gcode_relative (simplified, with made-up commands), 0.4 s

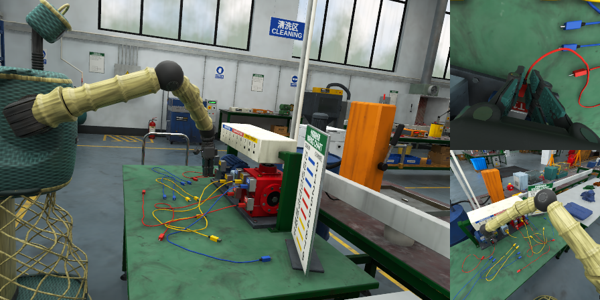R 833 73 89, 10 1 -99, -2 100 1, 13. Base. Camera 390 -1522 533, 31 93 -18, 95 -29 10

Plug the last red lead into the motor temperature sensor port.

G91 G1 X5.3 Y0.6 Z-0.6 A0.0 B0.1 C0.0 S0.2
